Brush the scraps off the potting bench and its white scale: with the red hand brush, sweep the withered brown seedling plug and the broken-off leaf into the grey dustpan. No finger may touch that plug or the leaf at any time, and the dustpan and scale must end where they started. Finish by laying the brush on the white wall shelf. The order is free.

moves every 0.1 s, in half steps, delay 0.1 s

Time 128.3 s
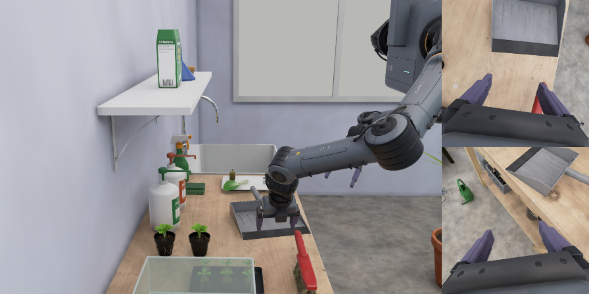C515 R618644641455577455417482553094e707568633 L541645547500587550600497505094e589555464

hold
R498500498502496500500 L503492494
R497498495504492503500 L506482485
R493494489509482507500 L510468471500498500500
R491492481515472510500e504496515 L518456460500496500500
R485488474522460515500e509488538 L521450452500496502500
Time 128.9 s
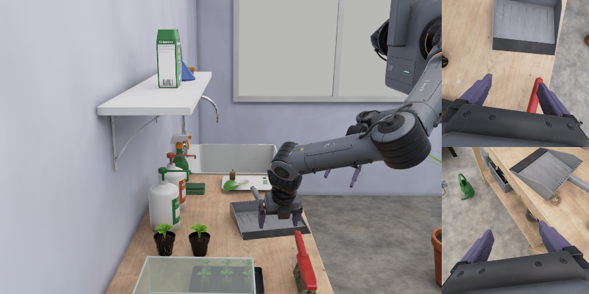C515 R617643640456578455413477544094e707568634 L543640542499587550600498506094e591553459

R482484469528448520500e506488543 L523450447500494502500
R481482465529438522500 L526454443500494500500
R476482456531432524500 L527456439500496500500
R472480456531430526500 L525458439500496500500
R473480458529428526500 L527460437500494500500
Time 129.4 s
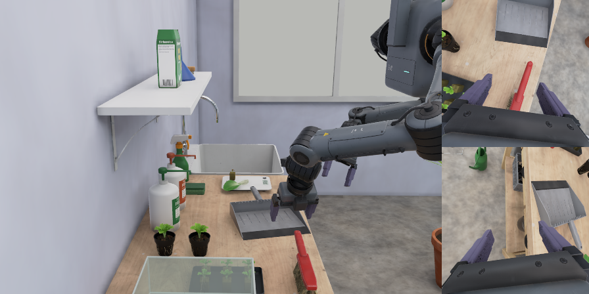C515 R611638628466583455415453477094e705567646 L551625525495587549599499512094e603541441

R475482458527428526500 L527462437500494500500
R474482456525426526500e454510568 L527464437500496500500
R472482454525424526500e441512577 L527464439500496502500
R471482458523424525500e428510581 L524464445502494502500
R474484456519426525500e417510577 L521470450
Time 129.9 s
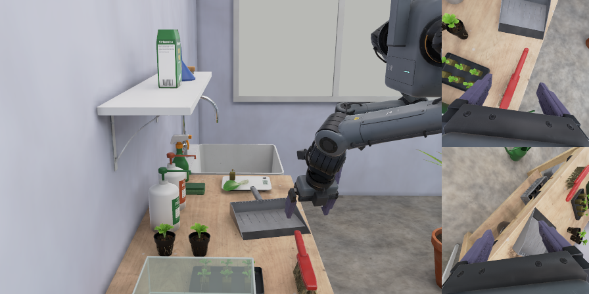C515 R604634618477586455460450423094e695570659 L557616510492587549599500516094e614530431

R474484456517426525500e402504579 L515476466500498500500
R474484456515424524500e386498577 L508486483
R471484458515422524500e374496566
R472486456513422524500e366490552 L498500498
R472486454509422523500e363484542
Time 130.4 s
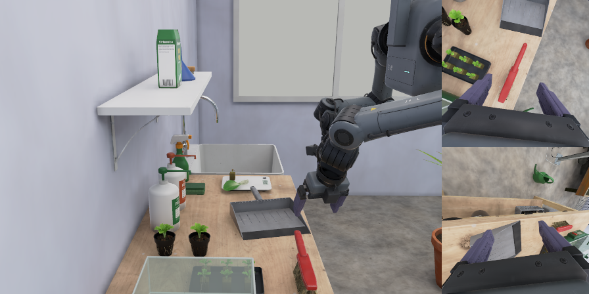C515 R596630605488589457534463414094e667571679 L560612504491587549598500518094e620522426

R474488456507422525500e373482525
R473490458506424527500e388484507
R474490456506424529500e398484496
R472490454504424531500e411490484
R470490454502424533500e420490479
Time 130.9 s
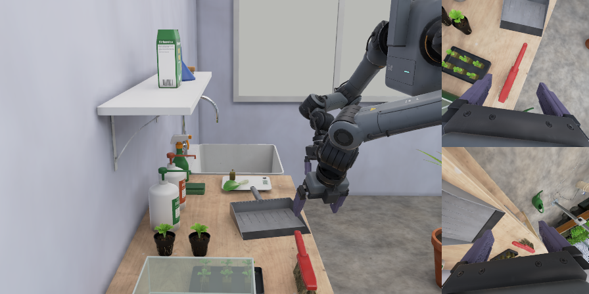C515 R589627593496591458590485460094e634567685 L560612503491587549598500518094e620522426

R470492454502424533500e429492474
R470492455501424534500e442498470
R472494456501426534500
R473496458503426535500
R471496458503426535500
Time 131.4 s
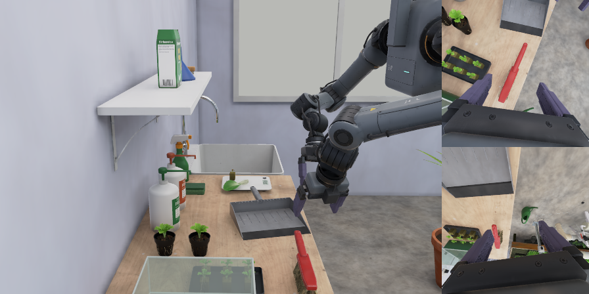C515 R581625581498591458594516530094e616566677 L560612503491587549598500518094e620523426

R472498456501424536500 L500500500
R473500458501424536500
R475502460501424534500
R473502460501426534500
R475504460501426534500
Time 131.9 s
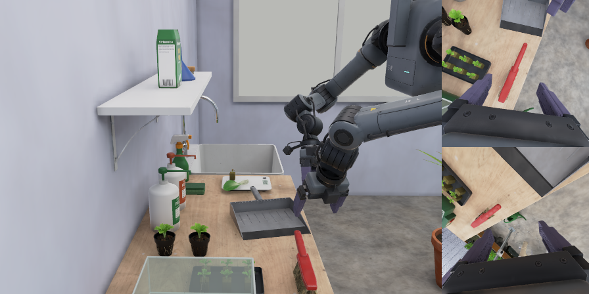C515 R573625570498591458541539582094e604565668 L560612503491587549598500518094e620523426

R477508461501426534500
R475508460501426536500
R477508461501424536500
R479510463501424534500
R479512465503426535500
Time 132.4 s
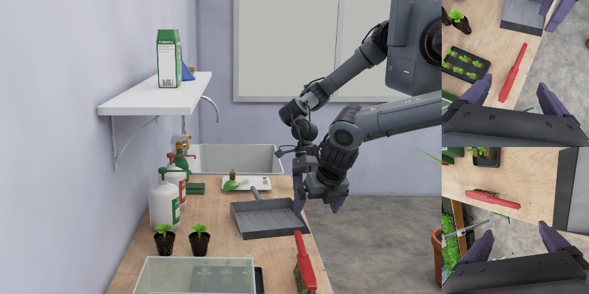C515 R567627559498591458465539585094e594561659 L560612503491587549598500518094e620523426

R480514467503426537500
R483516465501424536500
R482518467502428533500
R484518470502434531500
R487516474500442528500
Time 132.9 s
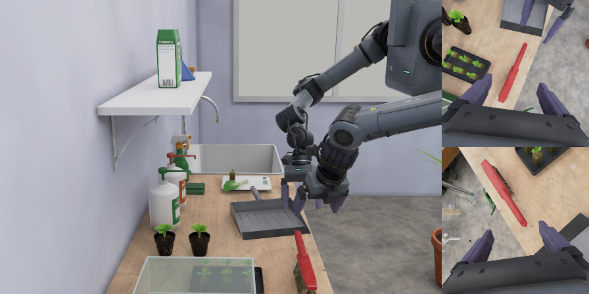C515 R561632549498591458410516540094e585556649 L560612503491587549598500518094e620523426

R491514481501452522500
R494508487500466516500
R495504491501478510500
R498504498
R498502498500498502500
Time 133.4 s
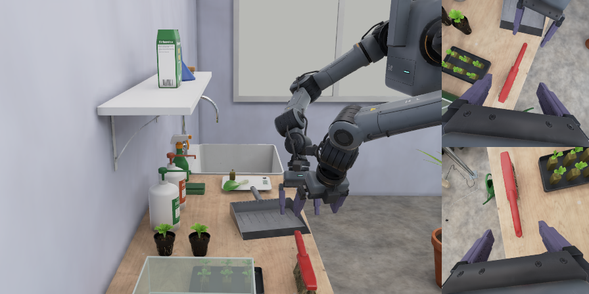C515 R559634545498591458400500506094e581552644 L560612503491587549598500518094e620523426

hold
hold
R500502498500500500461
R499518492
R500540482
R500566470
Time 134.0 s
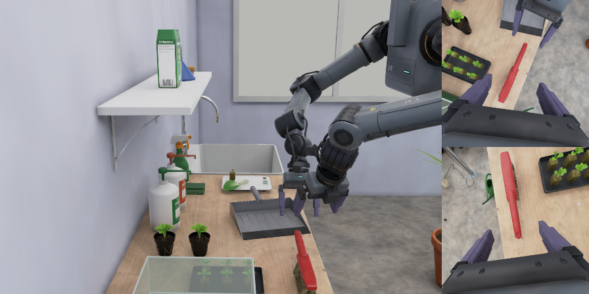C515 R559636544497591458400500506094e581553642 L560612503491587549598500518094e620523426

R497580461
R499574464
R498560471
R499548480
R498536484
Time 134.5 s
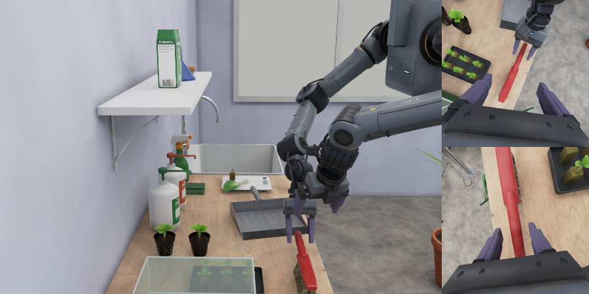C515 R559655536498591458400500506055e585559628 L560612503491587549598500518094e620523426

R499520490
hold
R500500502
R500500502500500500460
R500500500500500500460
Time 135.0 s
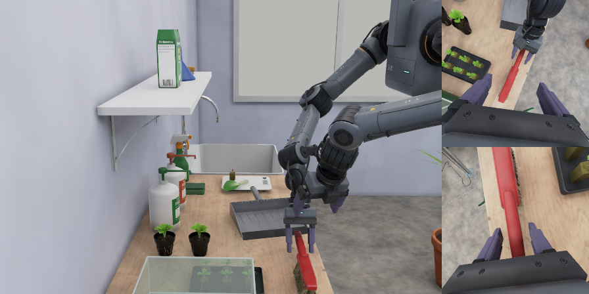C515 R559660533497591458400500506055e587561623 L560612503491587549598500518094e620523426

R500498500500500500460
hold
hold
R500500500500500500460
R500500500500500500468
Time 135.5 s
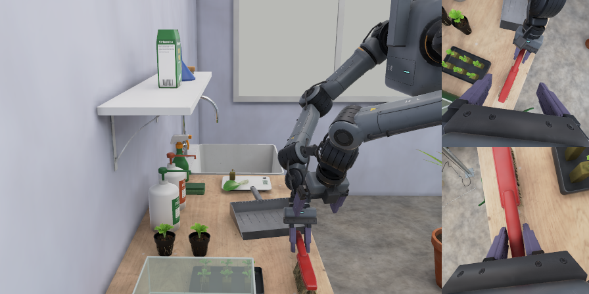C515 R559660533497591458400500506027e586561623 L560612503491587549598500518094e620523426

hold
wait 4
R500482500
R500460500
R496432497498508500500
R496416499498516500500
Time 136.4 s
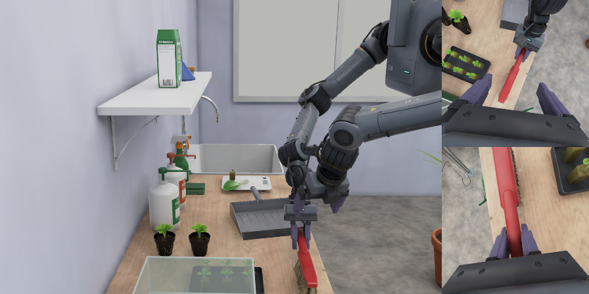C515 R559656534497591459400500506026e585559625 L560612503491587549598500518094e620523426

R496416499498524500500
R496426499498528500500
R498444500496522499500e503502521
R496462499498516500500
R498482500
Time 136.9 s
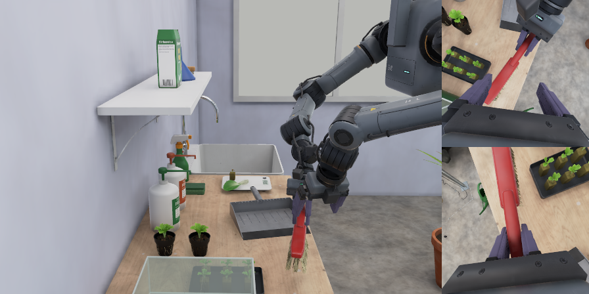C515 R558636534489591460404500526026e583556633 L560612503491587549598500518094e620522426

R500492498
hold
hold
R500500498496500501500
B500495500
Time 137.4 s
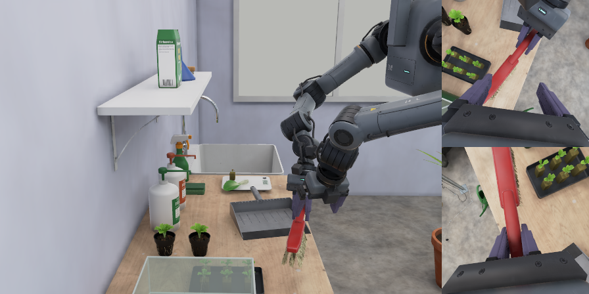C515 R558633534488591461405500530026e583556633 L560612503491587549598500518094e620522426

B501486500
B502476500
R497498506 B503467500
B504458500
B505450500
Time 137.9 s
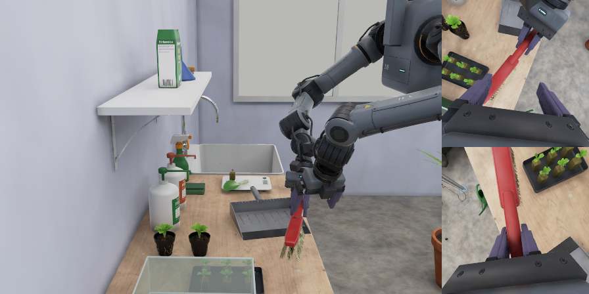C515 R558633543487591460405500530026e583556643 L560612512491587549598500518094e620522436

B506444500
B506439500
B506436500
B506434500
B506433500
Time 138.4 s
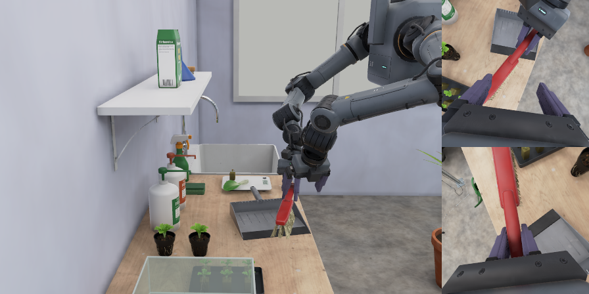C515 R556633575487591460405500530026e581556675 L558612544491587549598500518094e619522467

B506434500
B506436500
B506439500
B505444500
B504450500
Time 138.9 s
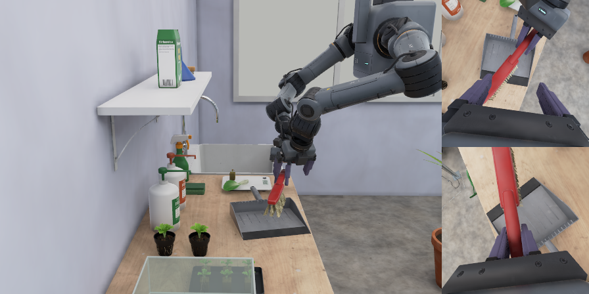C515 R555633611487591460405500530026e580556711 L557612580491587549598500518094e617522503

B504458500
B503466500
R499498496 B502475500
B502484500
hold
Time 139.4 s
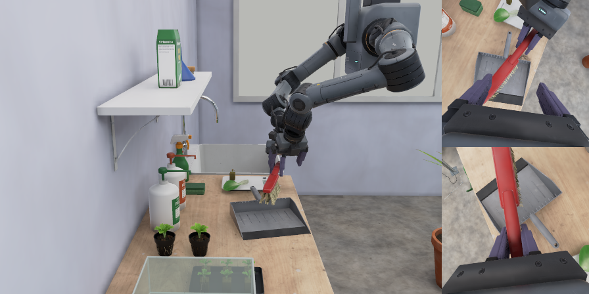C515 R554633633487591460405500530026e579556733 L556612602491587549598500518094e617522525

hold
hold
hold
hold
hold
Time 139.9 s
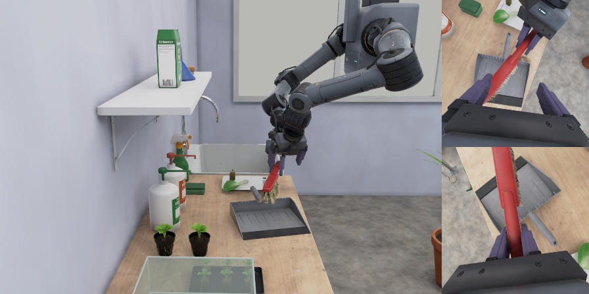C515 R554633634487591460405500530026e579556734 L556612603491587549598500518094e616522527

hold
R500500516498508500500 L497504504
R499500534498516500500 L495510507
R499500554498524502500 L492518513
R497500564498530502500 L488522516
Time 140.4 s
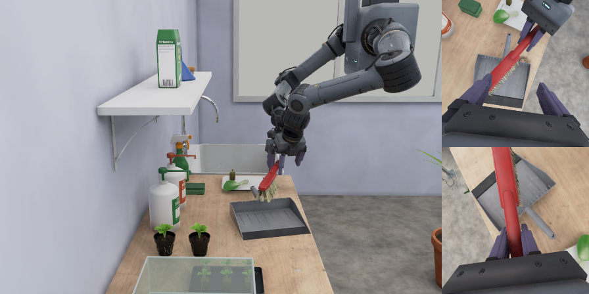C515 R554634639484591461407500538026e580557738 L555613604491587549598500518094e616523527

R498500570498534500500 L483526520
R498500570500534500500 L481528522
R500500571500534500500 L481530524
R500502573498534500500 L480532526
R498502572498534500500 L478532525
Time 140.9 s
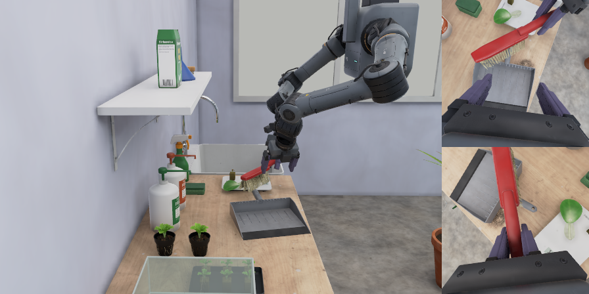C515 R554634659472591468425500566026e587560754 L551621610491587549598500518094e610531531

R498502572500534500500 L478532525
R500500573500534502500 L478532525
R502500573500534502500 L480532526
R500500575498534500500 L480534526
R498502572498534500500 L481534524500500500500
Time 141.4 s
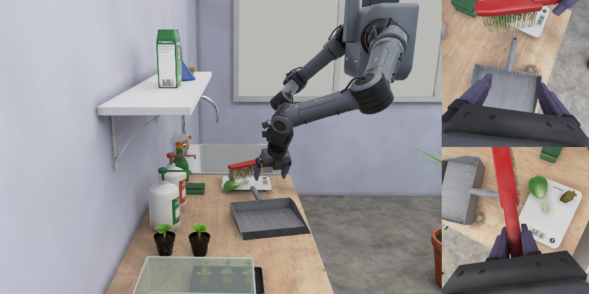C515 R554635679464591479450500587026e595560768 L545630617491587549598500518094e604539538

R498502574500534502500 L481536524
R502502573500534502500 L483536524
R502500575500534502500 L485534522
R500500575500534500500 L489534521
R500500573500534500500 L492530517
